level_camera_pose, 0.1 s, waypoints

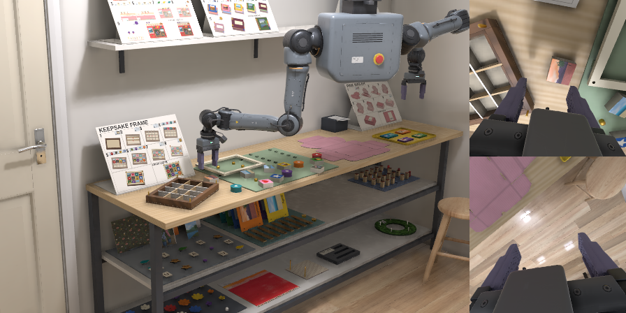R 912 604 3158, 0 100 0, 96 0 28, 94. L -110 821 2650, -1 100 0, 76 1 64, 66. Base. Camera 908, 0 28 96, 100 -1 0
R728651999500600500596500528094 L473705913499600500576501564066 B500500500

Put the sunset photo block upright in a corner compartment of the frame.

L476710918499600500577500564066 B500499500
